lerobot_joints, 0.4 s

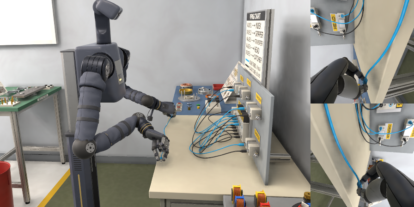R joints -7 30 -48 128 -49 -102 25, 342 -262 33, 6 -77 -64, 100 2 8, 0, tips 13 36 124, 16 58 126, 7 44 67, -10 40 59, -21 40 53. L joints -21 46 -29 132 -38 -82 29, 351 358 32, 16 75 -64, -99 15 -7, 0, tips 13 -37 124, 16 -58 126, 6 -44 66, -9 -40 59, -21 -41 54. Torso joints 770. Base. Camera 473 -1475 604, -12 96 -26, 99 11 -3
{"right_j1.pos": -7.2, "right_j2.pos": 29.9, "right_j3.pos": -47.7, "right_j4.pos": 127.9, "right_j5.pos": -49.4, "right_j6.pos": -101.8, "right_j7.pos": 25.1, "right_grip.pos": 0, "right_thumb_x.pos": 12.8, "right_thumb_y.pos": 36.5, "right_thumb_z.pos": 124.4, "right_index_x.pos": 15.7, "right_index_y.pos": 58.3, "right_index_z.pos": 125.9, "right_middle_x.pos": 6.5, "right_middle_y.pos": 44.0, "right_middle_z.pos": 66.6, "right_ring_x.pos": -9.6, "right_ring_y.pos": 40.2, "right_ring_z.pos": 58.9, "right_little_x.pos": -21.2, "right_little_y.pos": 39.7, "right_little_z.pos": 53.3, "left_j1.pos": -21.1, "left_j2.pos": 46.5, "left_j3.pos": -29.1, "left_j4.pos": 131.8, "left_j5.pos": -37.6, "left_j6.pos": -82.1, "left_j7.pos": 29.1, "left_grip.pos": 0, "left_thumb_x.pos": 13.0, "left_thumb_y.pos": -36.8, "left_thumb_z.pos": 124.3, "left_index_x.pos": 16.0, "left_index_y.pos": -58.3, "left_index_z.pos": 126.0, "left_middle_x.pos": 6.5, "left_middle_y.pos": -44.3, "left_middle_z.pos": 66.3, "left_ring_x.pos": -9.4, "left_ring_y.pos": -40.1, "left_ring_z.pos": 58.7, "left_little_x.pos": -21.1, "left_little_y.pos": -40.5, "left_little_z.pos": 53.5, "t1.pos": 769.8, "forward.pos": 0.0, "left.pos": 0.0, "turn_left.pos": 0.0}

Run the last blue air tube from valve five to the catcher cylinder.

{"right_j1.pos": -8.9, "right_j2.pos": 27.1, "right_j3.pos": -45.2, "right_j4.pos": 129.5, "right_j5.pos": -51.6, "right_j6.pos": -101.1, "right_j7.pos": 20.9, "right_grip.pos": 0, "right_thumb_x.pos": 14.8, "right_thumb_y.pos": 44.1, "right_thumb_z.pos": 122.4, "right_index_x.pos": 16.7, "right_index_y.pos": 49.2, "right_index_z.pos": 123.8, "right_middle_x.pos": 6.5, "right_middle_y.pos": 44.0, "right_middle_z.pos": 64.6, "right_ring_x.pos": -10.6, "right_ring_y.pos": 41.9, "right_ring_z.pos": 57.6, "right_little_x.pos": -21.2, "right_little_y.pos": 40.7, "right_little_z.pos": 52.1, "left_j1.pos": -20.6, "left_j2.pos": 46.5, "left_j3.pos": -28.9, "left_j4.pos": 133.9, "left_j5.pos": -36.7, "left_j6.pos": -83.9, "left_j7.pos": 27.3, "left_grip.pos": 0, "left_thumb_x.pos": 15.3, "left_thumb_y.pos": -44.6, "left_thumb_z.pos": 122.2, "left_index_x.pos": 16.7, "left_index_y.pos": -49.4, "left_index_z.pos": 123.0, "left_middle_x.pos": 6.5, "left_middle_y.pos": -44.2, "left_middle_z.pos": 64.2, "left_ring_x.pos": -10.1, "left_ring_y.pos": -41.8, "left_ring_z.pos": 57.3, "left_little_x.pos": -21.0, "left_little_y.pos": -41.1, "left_little_z.pos": 52.2, "t1.pos": 770.7, "forward.pos": -0.2, "left.pos": 0.0, "turn_left.pos": 0.0}
